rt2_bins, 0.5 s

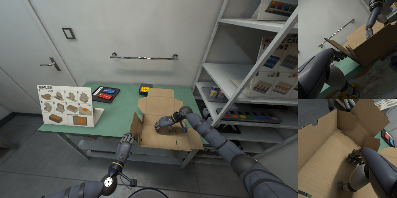R 503 -63 817, 1 0 -100, 0 100 0, 63, tips 15 7 124, 20 86 125, 4 85 125, -13 86 122, -28 88 109. L 395 133 822, 69 -13 -71, -70 12 -71, 96, tips 15 12 123, 21 -104 125, 4 -106 125, -12 -107 122, -28 -104 102. Base. Head 5 42. Camera 130 8 1441, 74 6 -66, 9 -100 0

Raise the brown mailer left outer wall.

0 128 128 128 128 128 128 93 128 128 128 128 128 128 128 128 128 128 128 128 128 128 128 129 110 137 131 148 127 0 128 128 128 128 127 128 128 128 128 128 128 128 128 128 128 128 128 128 128 128
